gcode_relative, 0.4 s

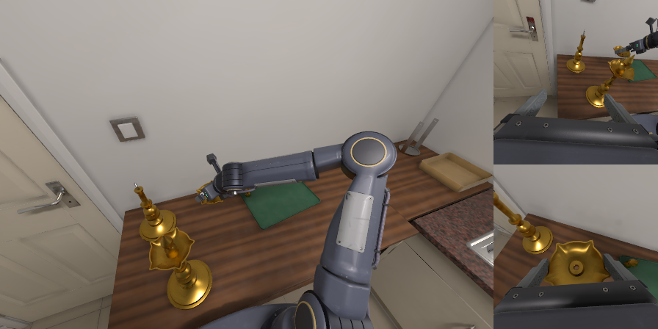R 540 -54 1051, 57 27 -77, 43 -90 0, 105. L 185 313 1168, 78 -21 -59, -18 -98 11, 110. Base. Head -19 41. Camera 52 -28 1597, 71 -24 -66, -32 -95 0

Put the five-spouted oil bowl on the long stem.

T1 G91 G1 X2.7 Y88.3 Z40.1 A0.1 B0.0 C1.9 S95.5
T2 G91 G1 X0.2 Y0.5 Z-0.2
